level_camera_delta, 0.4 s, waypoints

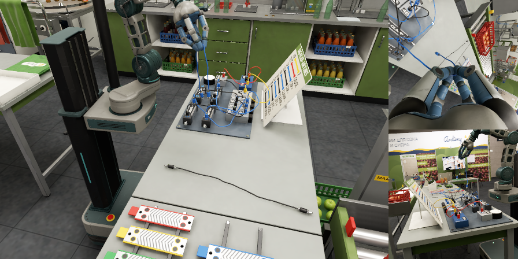R 18 331 988, 39 76 -52, -25 -46 -85, 1, tips 0 -9 161, 11 0 161, 0 11 160, -11 0 160. Base. Camera 1584, 0 59 81, 100 1 0

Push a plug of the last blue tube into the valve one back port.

R500500500500500500499t500511495i486500493m500487493r512500494 B500500500
